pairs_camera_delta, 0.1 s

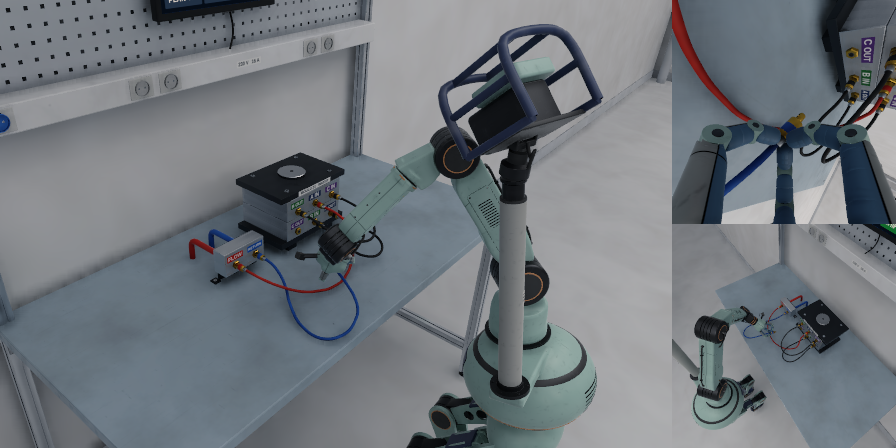R -14 113 1633, -7 26 96, 47 -84 27, 9, tips 0 -13 133, 10 6 129, -11 7 133. Base. Camera 1009, 4 -86 -51

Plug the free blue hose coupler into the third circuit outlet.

position x=-38 y=-13 z=+25 rotation rx=+1.8 ry=-6.0 rz=-4.7 grip=-9 thumb thumb_x=+0 thumb_y=+5 thumb_z=-4 index index_x=-2 index_y=-1 index_z=+0 middle middle_x=+7 middle_y=-6 middle_z=-6 | base forward=+0 left=+0 turn_left=+0.0
